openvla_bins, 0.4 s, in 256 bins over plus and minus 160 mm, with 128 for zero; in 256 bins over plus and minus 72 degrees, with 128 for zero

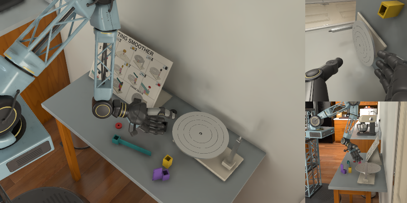R 57 79 1345, 92 23 32, -38 39 84, 94, tips 0 -50 176, 30 66 178, 0 68 178, -30 68 178. Base. Camera 2026, 6 -65 -76

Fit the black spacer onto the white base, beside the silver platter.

128 122 134 150 123 148 151 128 128 128 128 126 128 128 124 128 128 126 128 128 128 128
